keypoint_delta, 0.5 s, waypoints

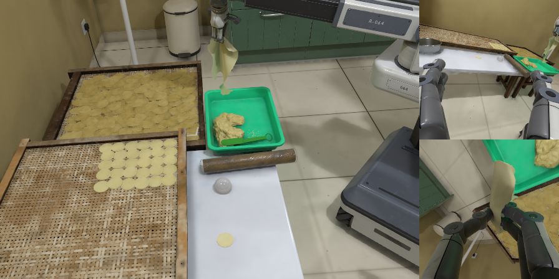R 14 676 1382, 5 92 39, -45 37 -81, 0, tips 0 -1 144, 12 11 146, -12 11 147. L 580 784 593, -97 7 23, 21 -18 96, 126, tips 0 75 145, 12 -74 147, -12 -74 147. Camera 1010, -3 66 75, 100 5 0

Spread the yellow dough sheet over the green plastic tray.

R500500500t500505497i500497499m500492497 L500500500
